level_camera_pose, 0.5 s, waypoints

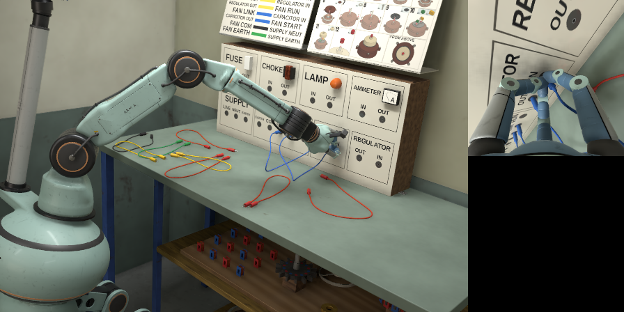R 358 536 1629, 61 50 61, -42 86 -28, 0, tips 0 -4 140, 10 -2 143, -9 -1 144. Base. Camera 630, 2 34 94, 100 -7 0
R589634657561550561458586472000t500500500i500500500m500500500 B500500500

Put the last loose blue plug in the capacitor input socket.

R590635657562550560457586473006t500488506i504509502m495506502
